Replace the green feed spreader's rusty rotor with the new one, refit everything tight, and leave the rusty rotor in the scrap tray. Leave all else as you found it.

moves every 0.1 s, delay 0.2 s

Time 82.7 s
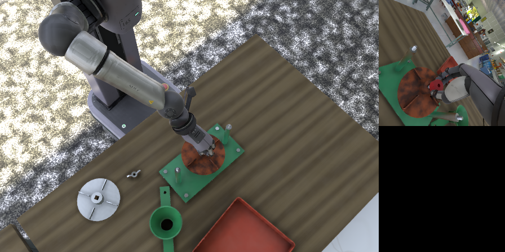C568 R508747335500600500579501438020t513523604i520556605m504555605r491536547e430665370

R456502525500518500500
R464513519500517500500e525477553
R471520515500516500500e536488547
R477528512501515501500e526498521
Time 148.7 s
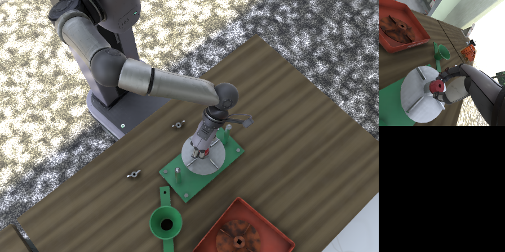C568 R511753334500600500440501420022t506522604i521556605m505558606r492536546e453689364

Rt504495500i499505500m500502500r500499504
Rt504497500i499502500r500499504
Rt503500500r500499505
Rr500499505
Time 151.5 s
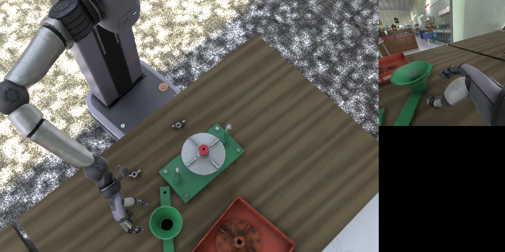C568 R466777288581557484481500402055t513505604i520573605m505573605r492534555e385713356

hold
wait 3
R502499500
hold
hold
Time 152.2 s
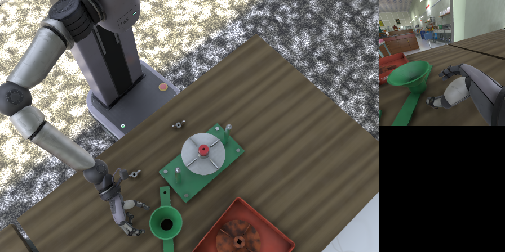C568 R466777287581556484481500402055t513505604i520573605m505573605r492534555e386713355

hold
hold
R508500500
R516501499
R525502497
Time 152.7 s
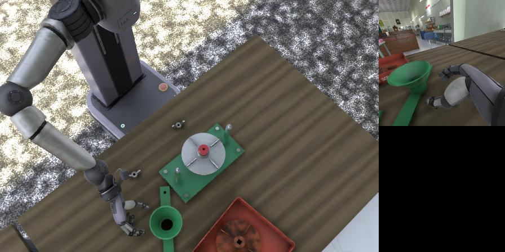C568 R467777287581556484481500402055t513505604i520573605m505573605r492534555e386713355

R530502496
R530502496
R526502497
R521502497501500500500
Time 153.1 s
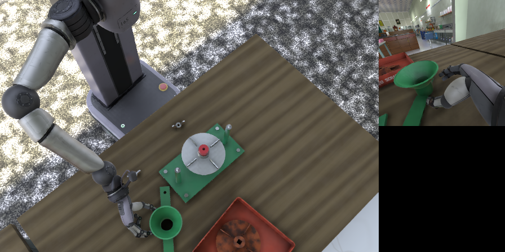C568 R473778286581556484481500402055t513505604i520573605m505573605r492534555e393712352

R517500497
R511500499
hold
R502499501
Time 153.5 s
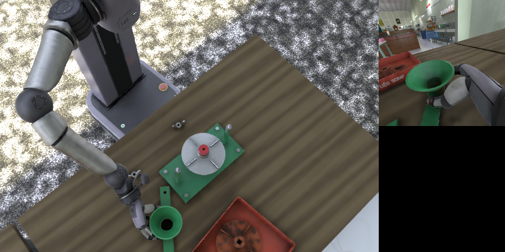C568 R481779284581556485482500402055t513505604i520573605m505573605r492534555e402712350

hold
hold
Rt500510500i500491500m500492500
Rt500505500i500498500m500499500
Rt500511500i500496500m500496499r500500499
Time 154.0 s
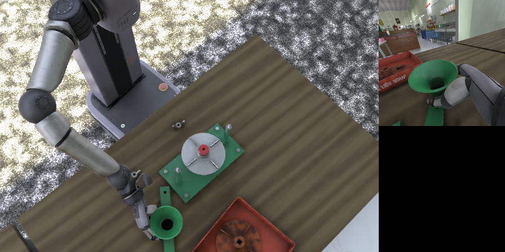C568 R483779284581556485482501402054t513506604i520573605m505572605r492534555e403712350

Rt501520497i499491499m500491498r500500497
Rt502527494i499486498m500487497
Rt502523494
R500494501t502525493i499487498m500487497r500500498
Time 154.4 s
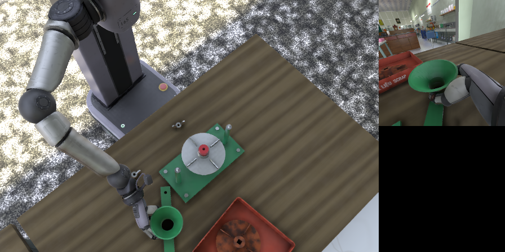C568 R483779284581556485482501402039t513515604i519567605m505567605r492534553e403712350

R500484501r500500498
R497470502499503499500t501518496i500491499m499491498r500500498
R492455506499507499500t502520496i500490499m499490498r500500498e483474506
R487444510499512500500t503523494i500488498m499488497r500500498e476469510
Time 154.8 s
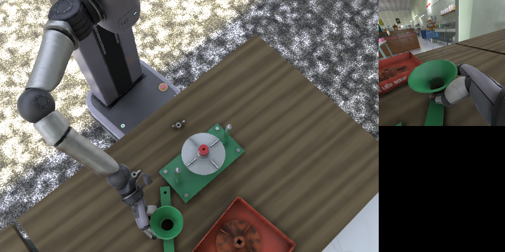C568 R483777284581556485481501402038t512515604i519566605m506566605r492534551e403711350

R483438513500515500500t503525493i499487498m500487497r500500498e473468513
R482436516501517500500r500501498
R484436519501519500500
R492439526501521500500
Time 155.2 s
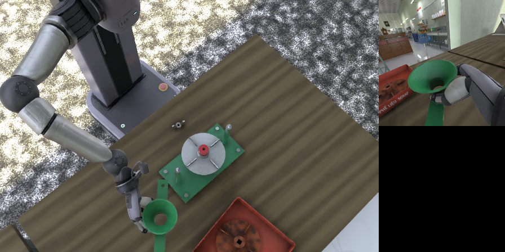C568 R478758286579555473468500405038t512515604i520566605m505566605r492534549e396701353

R502447534500523501500
R516458542500523501500r500501499
R529472548500523501500
R539485552500522500500
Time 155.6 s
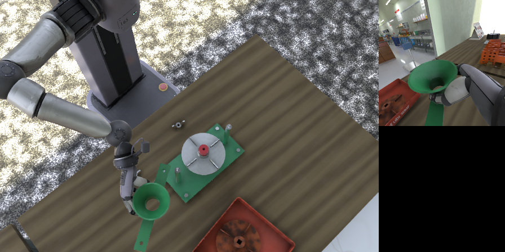C568 R475739294570556455445501416038t512515604i520566605m505566605r492535548e391691357

R546495554500520500500
R549501554499519500500
R551504554499518500500
R549505553500517500500
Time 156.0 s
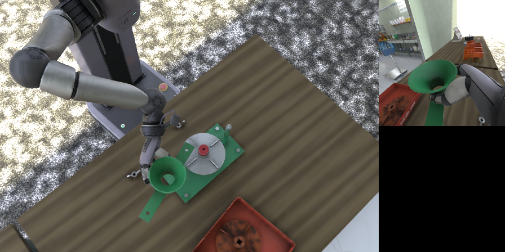C568 R487734310556556439426501433038t512515604i520566605m505566605r492536547e411679358

R547505551500516500500
R540504545500514500500
R532503536500511500500t504525493
R521502525500508500500
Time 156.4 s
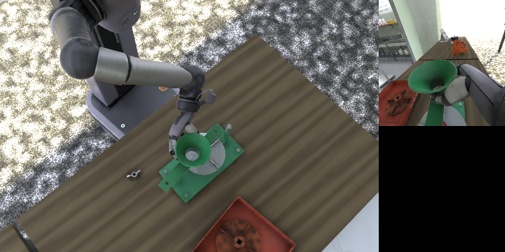C568 R503736327542556428414500449038t512515604i520566605m505566605r492536547e438678363

hold
hold
R500498502
hold
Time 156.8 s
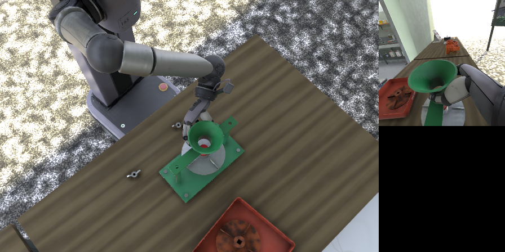C568 R510737335535556425409500458038t513515604i520566605m505566605r492536547e452681369

hold
R500504502500499498500
R499508502499499497500
R499511502
R499510501
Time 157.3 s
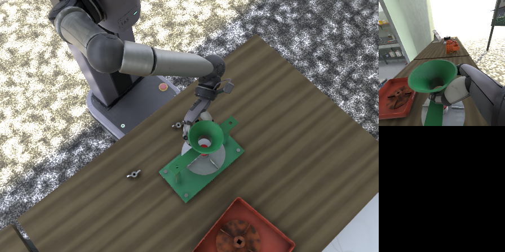C568 R510737335536556425410501457038t513515604i520566605m505566605r492536547e452681369

R500508501
R500507502
R500507502
R500507502
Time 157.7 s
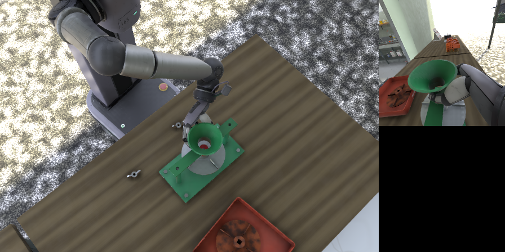C568 R510741335537554425410502457038t513515604i520566605m505566605r492536547e453683368

hold
hold
hold
hold
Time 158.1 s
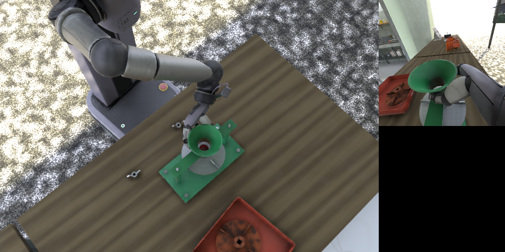C568 R510744335537555425410502457038t513515604i520566605m505566605r492536547e454684368

hold
hold
R499499502
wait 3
Rt503520496i499491499m499491498
Rt501507499i500497500m500497500
Rt500499500i500501500m500501500
Rt500498500i500502500m500502500
Rt500497500i500503500m500503500
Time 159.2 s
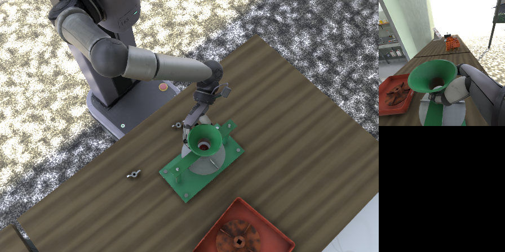C568 R510744335537554425410502457039t513514605i519566605m505566605r492536547e454684368

Rt500497500i500504500m500504500
Rt500495500m500504500r500499504
Ri500501500m500501500
R499499502t500498500r500499505
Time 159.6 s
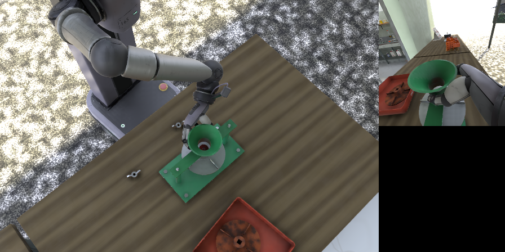C568 R510744335537554425410502457047t513510605i520570605m505571605r492536547e453684368

R495498510r500499505
R490498520r500499504e498491504
R484498534501498501500e499480513
R479499543501496502500r500500501e501471522
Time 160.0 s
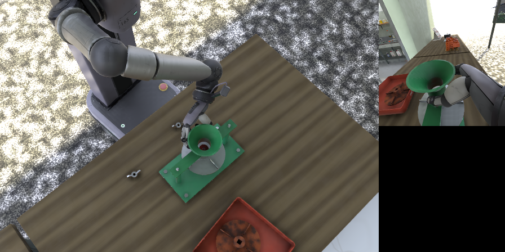C568 R509744337537555425410502457051t512508605i520571605m505571605r492534553e453684368

R479503539504492506500r500500501e499474519
R482509529506489511500t500504500i500496500m500496500
R487514518508486514500t500507500i500492500m500492500
R491515511509484515500t500507500i500497500m500497500
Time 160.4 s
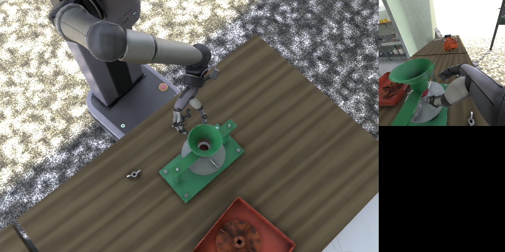C568 R503744350540558429413500451050t512508605i520571605m505571605r492534555e453676373

R493515508509483514500t500502500i500498500m500498500
R494515508509483514500t500504500i500495500m500495500
R494516508508484514500t500504500i500495500m500495500
R494516508508484515500t500504500i500496500m500496500
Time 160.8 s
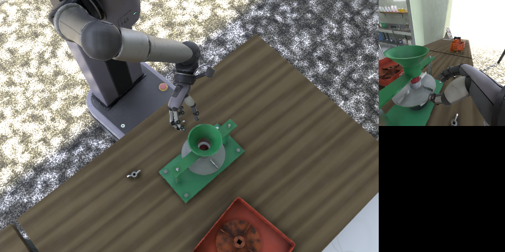C568 R500750354541571443424492435039t513514605i520565605m505566605r492534555e450674373

R494516508508483515500t501509498i500496499m500496499r500500499
R495515507509483514500t500502500i500499500m500499500r499500500
R495515507509483514500t500507498i500496499m500496499r500500499
R495516507509483514500t499497501i500501501m500501501r500500501
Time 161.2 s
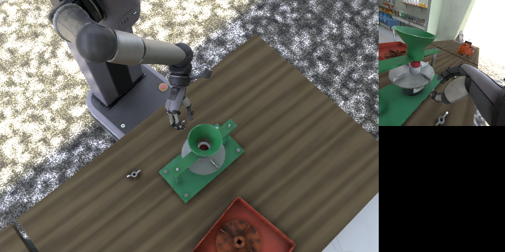C568 R498756357537583458441487421026t513521604i520559605m505559605r492534555e448674371

R495516508508483514500
R495516508508484514500t500496501
R495516508508484515500i500501500m500501500
R495516508509483515500
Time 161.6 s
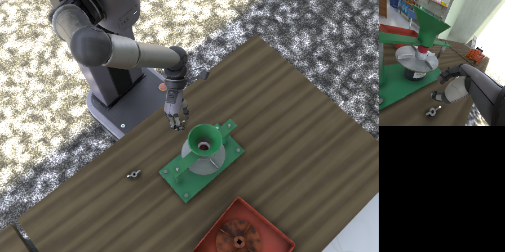C568 R496762360529592474460487409028t512519605i520560606m505560606r492534556e445674369

R495516507509483514500
R495516507509483514500
R496516507508484513500
R496515507507486513500
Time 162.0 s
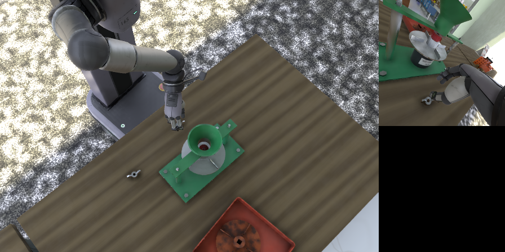C568 R493768362516598488481492402029t513519605i520560606m505560605r492534556e443675367

R497512506506488510500
R498509505505491508500
hold
hold
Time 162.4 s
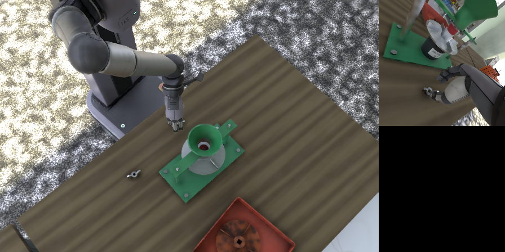C568 R492773365503600498498498400029t513519605i520560606m505560605r492534556e443677366

R500500502500499501500
hold
hold
hold
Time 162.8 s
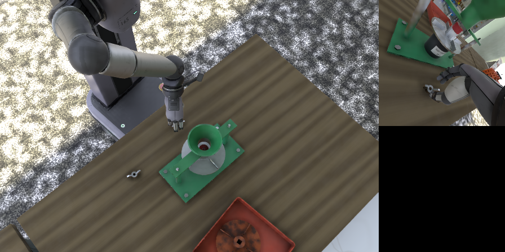C568 R491774365500600500501500400029t513519605i520560606m505560605r492534556e443677365

R500508501500499500500
R499516501
R499521501500499500500
R500519501500499500500
R500513501
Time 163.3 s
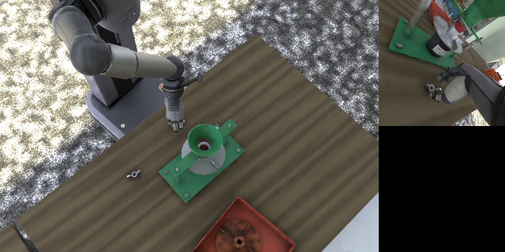C568 R491777365500600500502500400029t513519605i520560606m505560605r492534556e444679365

hold
hold
hold
hold
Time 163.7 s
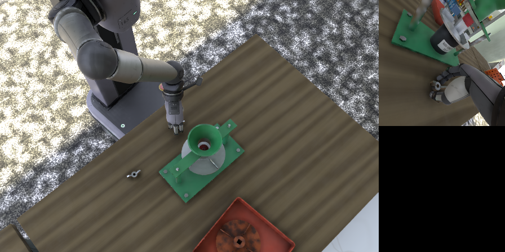C568 R491782365500600500503500400029t513519605i520560606m505560605r492534556e447682365

Rt500506500i500494500m500491500
Rm500489500
Ri500494500m500494500
Rt500504500i500494500m500496500
Rt500504500i500495500
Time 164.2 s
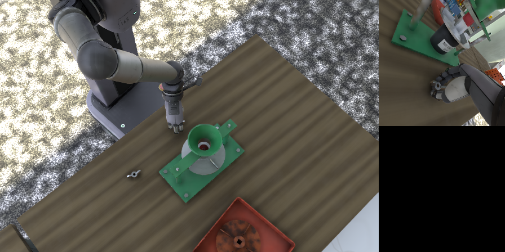C568 R491782365500600500503500400018t513523605i520555606m505552606r492534556e447682365

Rt500503500i500498500m500499500
Rt500504499i500498499m500497499r500500499
Rt501509497i499496498m500495497r500500498
Rt501511496i499494498m500494497r500500497
hold
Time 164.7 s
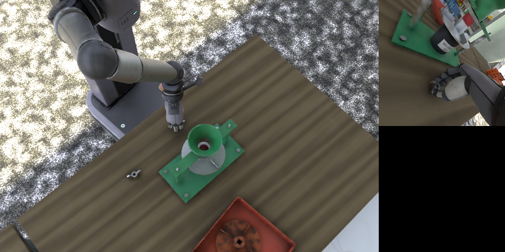C568 R491782365500600500503500400013t513525605i520552606m505551606r492534556e447682365

R501495501t500511497i499494498m499494498r500500498
R501486501r500500498
R506475501500498500500r500500498
R515465502500494500500e487483504
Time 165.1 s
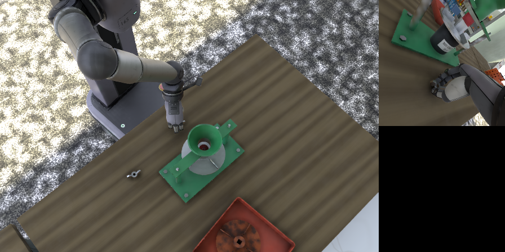C568 R491782365500600500503500400011t513526604i520551605m505550605r492534553e447682365

R526458503500490500500r500500498e488482507
R535453504500486500500e490482509
R539451504500484500500e493483510
R541450505500484500500r500501498e495485510
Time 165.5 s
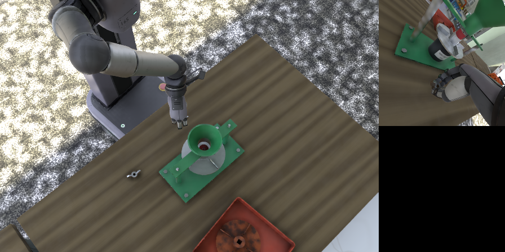C568 R495772366500600500509500400011t513526604i520550605m505549605r492534551e443676366

R542450504500483499500
R543450502500483499500
R543453497499482500500
R543457490499480500500r500501499
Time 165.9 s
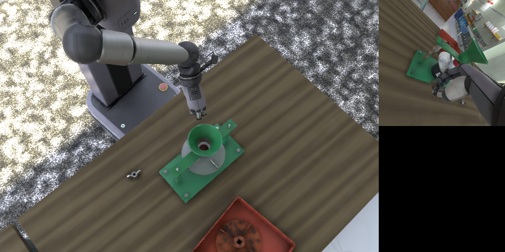C568 R509755367500600501527501404011t513526604i520550605m505549605r492534548e441671370

R538469479500480500500
R530484466500481500500
R520497461500485499500
R512505464500489499500
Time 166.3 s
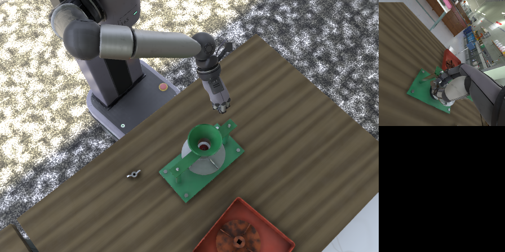C568 R524741364500600500548500412011t513526604i520550605m505549605r492535547e442671370

R506505475499493499500
R503503488499496500500
hold
hold
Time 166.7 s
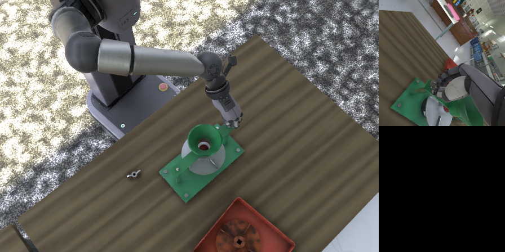C568 R529741352500600501561500420011t513526604i520550605m505549605r492536547e441676366

R500499501
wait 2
R500502501
R500505500
R500507500
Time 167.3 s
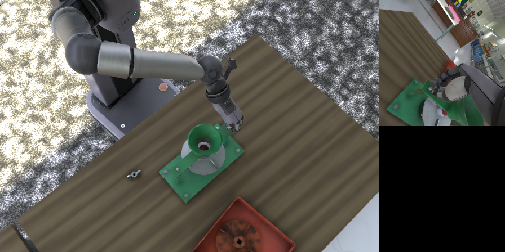C568 R529741350500600500562500421011t513526604i520550605m505549605r492536547e441677365

R500507501
R500506501
R500504501500501500500
R500502501500509500500
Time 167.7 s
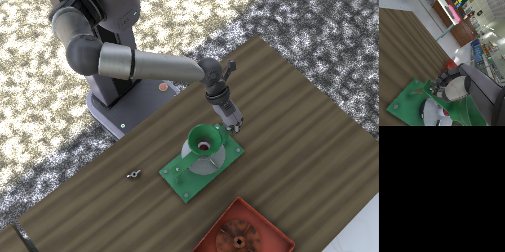C568 R529743350500600500562500421011t513526604i520550605m505549605r492536547e442677365

R500500501500519500500
R500499501500526500500
R499499501500529500500
R499499501500530500500
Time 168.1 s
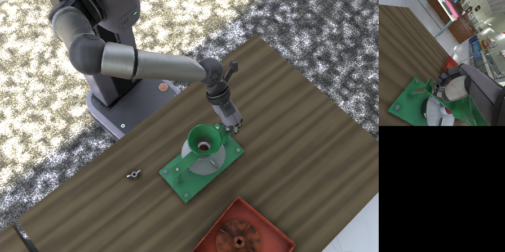C568 R529744350500600500555500416011t512526604i520550605m505549605r492536547e444677366

R499499501499528500500
R499498501499520500500
R499497501
R499496501
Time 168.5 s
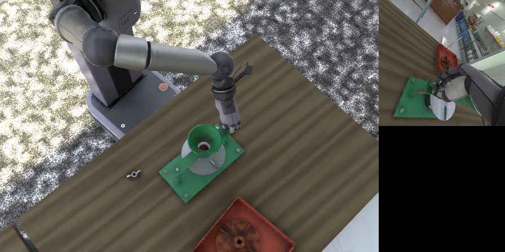C568 R529744350500600500523500403011t512526604i520550605m505549605r492536547e451677371

hold
hold
R499499501
hold
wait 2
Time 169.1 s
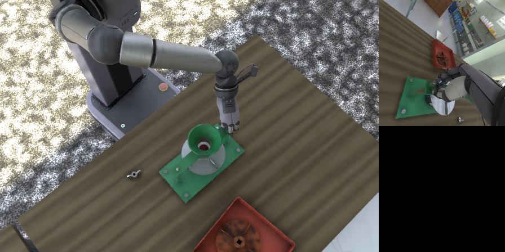C568 R529744350500600500514500401011t512526604i520550605m505550606r492536547e453677372

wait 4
Ri499496499m500494497r500501500
Rt501506499i500498500m500497499
Rt500499500i500500499m500501500r500499500
Rt500498500i500501500m500502500r500499500
Rt500497500i500503500m500503500
Rt500497500i500504500m500504500
Rt500495500i500506500m500507500r500499502
Rt501497500i500505500r500499504
Rr500498505
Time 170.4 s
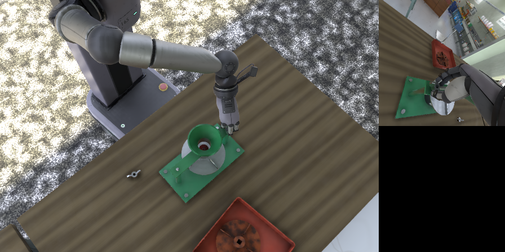C568 R529744350500600500514500401018t512523605i520553605m505553606r492535547e453677372

Rr500499505
Ri500501500r500500504
R500492502
R500482502r500500502
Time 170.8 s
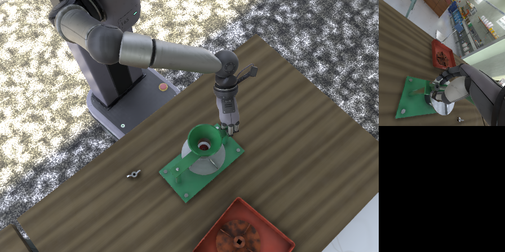C568 R529744350500600500514500401026t513520605i520558605m505558606r492533553e453677372

R500466501t500499500i500502500m500502500r500500501
R499452500500501500500
R487450496500502500500
R469457490500502500500
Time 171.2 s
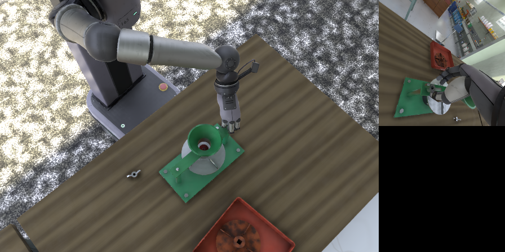C568 R529737350500600500514500401027t513519605i520559605m505560606r492534555e452675373

R452470484500503500500
R442482479
R438491478500503500500
R437497478
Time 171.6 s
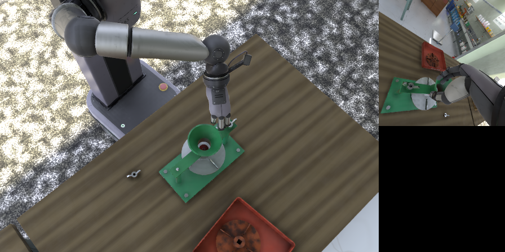C568 R519724346500600500512500401029t512519605i520560605m505560606r492534555e442669372

R437502478500503501500
R437507478500503501500
R440515479500503501500
R443524480500503500500
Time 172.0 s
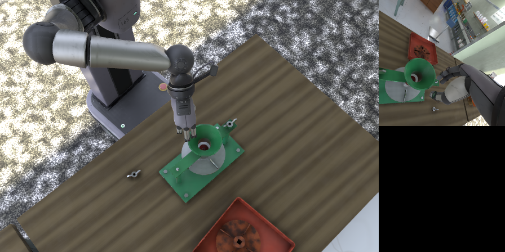C568 R497723338501600500509500400029t512519605i520560605m505560606r492534555e422668367

R449534482
R455543484500503500500
R462551487500503501500
R468557490500503501500
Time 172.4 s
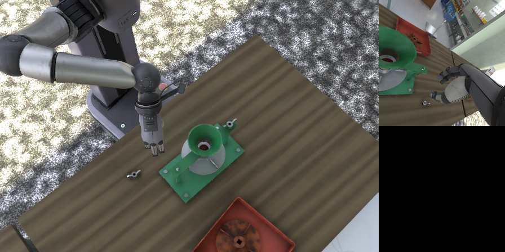C568 R478732330501600500506500400029t512519605i520560605m505560606r492534555e403674363

R473560491
R474561491500502500500
R475559492500502500500
R476557493500503500500
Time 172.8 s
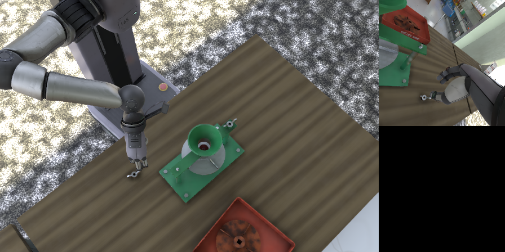C568 R466751326500600500503500400029t512519605i520560605m505560606r492534555e394684359

R480549494
R484538495
R490525497500501500500
Re498509498
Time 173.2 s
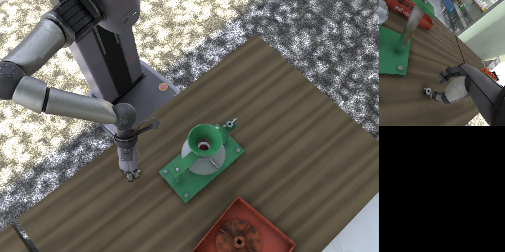C568 R459770323500600500500500400029t512519605i520560605m505560606r492534555e391692357

hold
R500500500
hold
hold
